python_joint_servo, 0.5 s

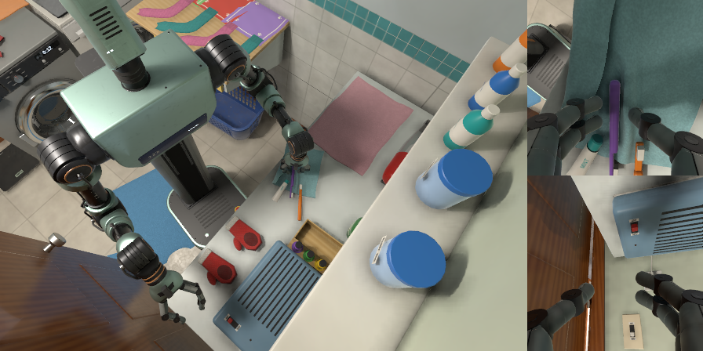R joints -4 12 137 7 -83 -81, 510 -260 1094, 77 0 -64, 0 100 0, 45, tips 0 -32 145, 12 31 146, -12 30 146. L joints -16 29 121 28 -101 -124, 328 327 892, 0 0 -100, 75 66 0, 28, tips 0 23 145, 12 -22 147, -12 -21 146. Torso joints 821. Base. Camera 611 -73 2033, -28 24 -93, 64 77 0
right.servo_j([-0.065, 0.204, 2.390, 0.122, -1.443, -1.421])
right.gripper.move(0.045)
right.move_thumb(0.000, -0.032, 0.145)
right.move_index(0.012, 0.031, 0.146)
right.move_middle(-0.012, 0.030, 0.146)
left.servo_j([-0.287, 0.506, 2.113, 0.495, -1.765, -2.164])
left.gripper.move(0.028)
left.move_thumb(0.000, 0.023, 0.145)
left.move_index(0.012, -0.022, 0.147)
left.move_middle(-0.012, -0.021, 0.146)
torso.move(0.821)
base.move(0.000, 0.000, 0.000)

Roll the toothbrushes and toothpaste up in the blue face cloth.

right.move_index(0.012, 0.031, 0.147)
right.move_middle(-0.012, 0.031, 0.146)
left.servo_j([-0.292, 0.480, 2.086, 0.466, -1.741, -2.189])
left.move_thumb(0.000, 0.024, 0.146)
left.move_index(0.012, -0.022, 0.146)
left.move_middle(-0.012, -0.022, 0.146)
